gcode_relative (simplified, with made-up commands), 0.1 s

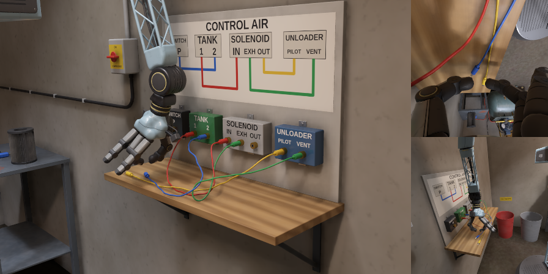R 597 -40 53, 3 37 -93, -95 29 8, 22, tips 0 -24 158, 30 119 162, 0 22 160, -30 124 157. Camera -527 -886 433, 85 48 -21, 48 -88 -3

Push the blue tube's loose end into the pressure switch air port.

G91 G1 X-0.3 Y-0.2 Z-3.6 A-0.2 B-0.1 C-0.4 S22.0
